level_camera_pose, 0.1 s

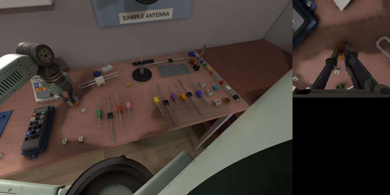R -351 465 356, 0 100 0, 40 0 92, 15. Base. Camera 494, 0 78 63, 100 0 0
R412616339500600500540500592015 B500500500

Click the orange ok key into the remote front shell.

R412610338500600500540500592009
